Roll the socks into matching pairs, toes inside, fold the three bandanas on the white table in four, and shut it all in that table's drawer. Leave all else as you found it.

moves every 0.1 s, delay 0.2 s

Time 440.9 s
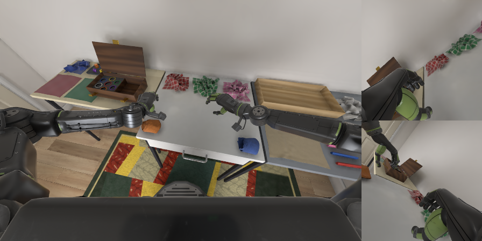C555 R542618357462583541443444560050t515515624i521579625m504579625r487579622l473581610e626564277 L468618360505591542490542410052t515487624i521419626m504420625r488419622l473417609e392567292 E500555

B525492444
B523492448
B518494461
L500498496 B509497480
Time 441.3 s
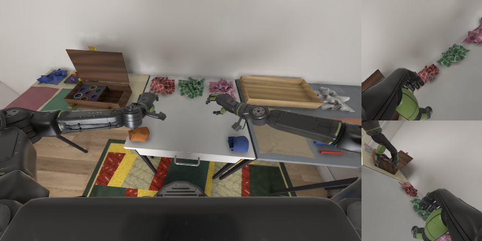C555 R542618357462583541443444561050t515515624i521579625m504579625r487579622l473581610e626564276 L468618360505591542490542410052t515487624i521419626m504420625r488419622l473417609e392567292 E500555

hold
hold
hold
hold
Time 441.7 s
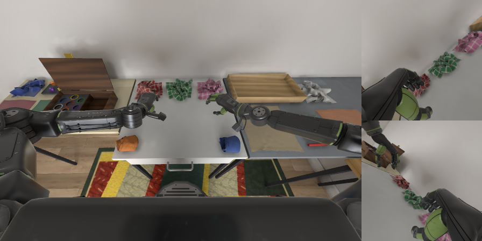C555 R542618356462583541443444561050t515515624i521579625m504579625r487579622l473581610e626564275 L468618359504591542490542410052t515487624i521419626m504420625r488419622l473417609e391567290 E500555

hold
hold
hold
R500500498 L499500498
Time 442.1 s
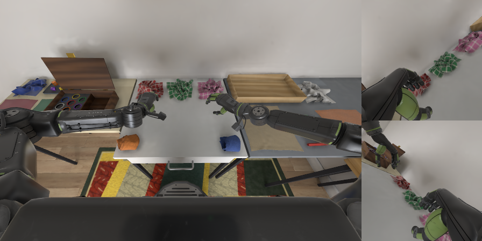C555 R542618357462583541443444561050t515515624i521579625m504579625r487579622l473581610e626564276 L468618360505591542490542410052t515487624i521419626m504420625r488419622l473417609e392567292 E500555

hold
hold
R499501500
R497500501500499500500
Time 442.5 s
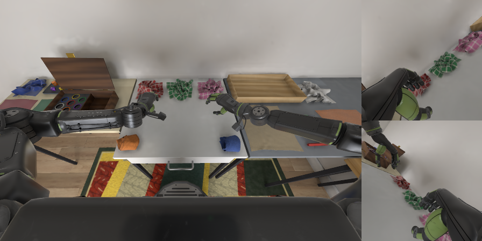C555 R542618357462583541443444560050t515515624i521579625m504579625r487579622l473581610e626564276 L468618360505591542490543410052t515487624i521419626m504420625r488419622l473417609e392567292 E500555

R495499503501498500500
R491498506502497501500
R488498507502496501500
R485497510502496500500
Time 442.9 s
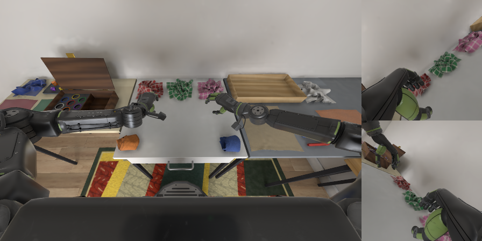C555 R541618358462583541442444559050t515515624i521579625m504579625r487579622l473581610e626564277 L468618360505591542490542410052t515487624i521419626m504420625r488419622l473417609e392567292 E500555

R483497512502496500500
R481498514503495500500
R480499515502495499500
R479499517501496499500e483508519
